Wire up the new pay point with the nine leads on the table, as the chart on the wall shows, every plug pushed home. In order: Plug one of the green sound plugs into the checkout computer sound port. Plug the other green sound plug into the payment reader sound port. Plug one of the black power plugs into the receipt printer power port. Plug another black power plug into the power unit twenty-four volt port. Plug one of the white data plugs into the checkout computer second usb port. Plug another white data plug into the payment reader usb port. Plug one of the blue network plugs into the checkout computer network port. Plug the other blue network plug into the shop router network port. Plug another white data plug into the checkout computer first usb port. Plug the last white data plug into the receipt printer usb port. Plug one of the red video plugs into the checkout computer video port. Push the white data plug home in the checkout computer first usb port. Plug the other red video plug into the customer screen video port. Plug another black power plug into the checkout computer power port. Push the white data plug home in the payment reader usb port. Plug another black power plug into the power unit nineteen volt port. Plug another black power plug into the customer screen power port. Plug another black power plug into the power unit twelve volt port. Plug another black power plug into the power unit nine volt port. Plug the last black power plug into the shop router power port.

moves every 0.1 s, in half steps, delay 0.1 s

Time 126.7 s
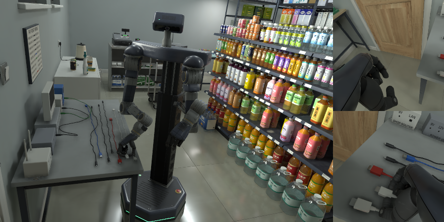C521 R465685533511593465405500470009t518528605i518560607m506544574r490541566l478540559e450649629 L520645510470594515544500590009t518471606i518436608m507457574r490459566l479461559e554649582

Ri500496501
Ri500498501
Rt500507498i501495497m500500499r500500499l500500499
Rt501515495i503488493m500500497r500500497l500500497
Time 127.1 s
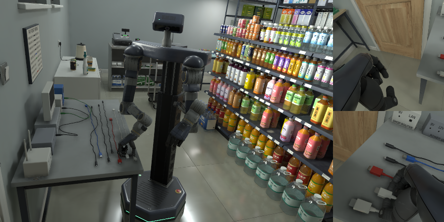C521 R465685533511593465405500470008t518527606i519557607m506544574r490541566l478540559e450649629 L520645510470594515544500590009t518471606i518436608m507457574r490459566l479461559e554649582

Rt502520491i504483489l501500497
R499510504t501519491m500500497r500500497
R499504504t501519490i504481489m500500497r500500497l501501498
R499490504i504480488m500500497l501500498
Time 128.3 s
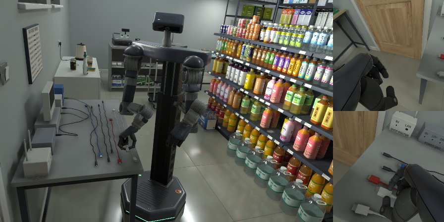C521 R465673533511593466405500469005t518532607i519559610m507544563r490541556l478541551e450648626 L521645510470594515544500590009t518471606i518436608m507457574r490459566l479461559e554649582

R486490517500508500500
R457474543500520500500
R438466562500526500500
R433468570500528500500t501510494i502487492r500501500
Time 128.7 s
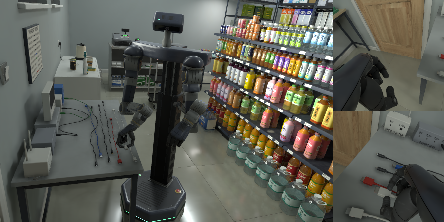C521 R459669539508593465402500479005t518532607i519559610m507545562r490542556l478542551e450649631 L521645510470594515544500590009t518471606i518436608m507457574r490459566l479461559e554649582

R430478570500530500500t501512493i502485491
R428490569500530500500t502514492i500483489
R427496571500530503500t503516491i498482488
R429498572500530503500t503518489i503480486
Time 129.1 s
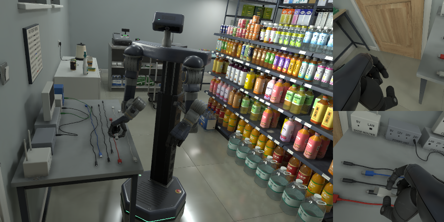C521 R443665554500593464400501500005t518532607i519559610m507545562r490543556l478542551e451651642 L520645510470594515544500590009t518471606i518436608m507457574r490459566l479461559e554649582

R429500572500530500500t502516490i504482488
R429500572500530500500t501516491i504483489
R430500570502530501500t500513492i503485490
R430502570502530501500t500514492i503484490
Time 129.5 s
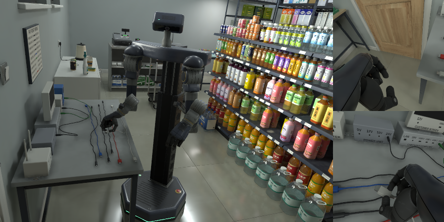C521 R427665570492593465403500523005t520532607i518558609m507545562r490543556l478542551e454650654 L520645510470594515545500590009t518471606i518436608m507457574r490459566l479461559e554649582

R428500569499532502500t500510494i503488493r500501499l500500499
R428500569499532502500t500509495i501488493
R429500572502530501500
R429500572502530501500t501510495i499487492
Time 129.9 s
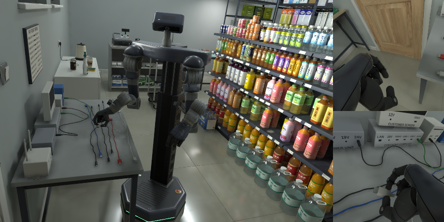C521 R411665585484593468411500545005t519532607i521558610m507545562r490543555l478542550e459649660 L520645510470594515544500590009t518471606i518436608m507457574r490459566l479461559e554649582

R428500569500530500500l501500501
R428500569500530500500
R430500570500530503500t501509495
R430500570500530503500t503511493i494487491
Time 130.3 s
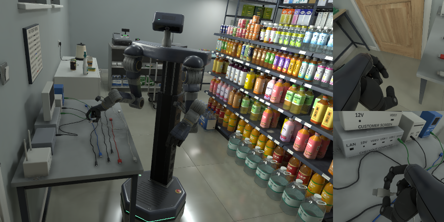C521 R395665600477593473423500564004t517531608i527557609m507545562r490544555l478542551e463648660 L520645510470594515544500590009t518471606i518436608m507457574r490459566l479461559e554649582

R428500569500530500500t504510494
R428498569500530500500t504512493i496486490
R428500569500530500500t503510494i500487492
R428504569502530501500t502512493i502486492
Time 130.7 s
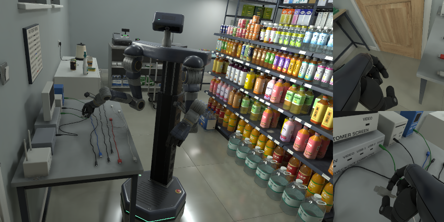C521 R379666615471593478440500580005t520532608i518558609m507545562r490544555l478542551e462650653 L520645510470594515544500590009t518471606i518436608m507457574r490459566l479461559e554649582

R430508566500530503500t501515491i503484490
R434512561500530503500t501517490i504483489
R442524547502528501500t501518489i503481487
R454538526500530500500t501520488i504479486
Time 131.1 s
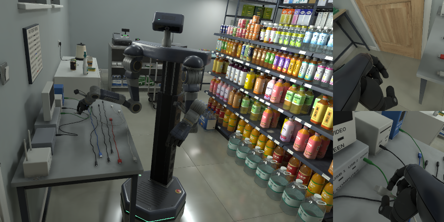C521 R363668629467593486459499591005t521532607i518558609m507545562r490544555l478542551e456651644 L520645510470594515544500590009t518471606i518436608m507457574r490459566l479461559e554649582

R470534511499524502500
R488516503
R499502502502502501500t501519489i504481487
Rt500514492i503485491m500501499l500500499
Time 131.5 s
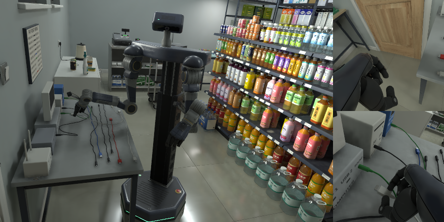C521 R358674632465593490471499596005t521532608i518558609m507545562r490544555l478542551e452651641 L520645510470594515544500590009t518471606i518436608m507457574r490459566l479461559e554649582

Rt500509495i502489494
hold
Rm500500501
R503502500l500500501
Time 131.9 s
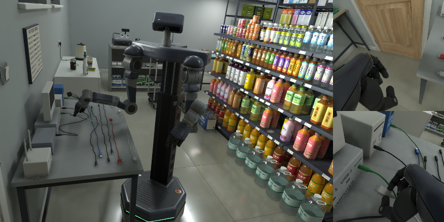C521 R358674632465593491471499596006t521531608i518558609m507546562r490544555l478542550e452651641 L520645510470594515544500590009t518471606i518436608m507457574r490459566l479461559e554649582

hold
hold
hold
R477502494503492500500
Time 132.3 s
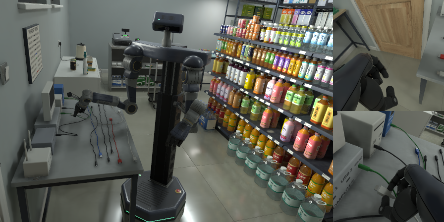C521 R358674631465593491471499596005t521531608i518558609m507546563r490544555l478542551e452651641 L520645510470594515544500590009t518471606i518436608m507457574r490459566l479461559e554649582

R455504487506484499500
R449504485506484499500
R455504487503488500500t500512493i503487492l501500500
R465502490502492501500t500514492i503485491
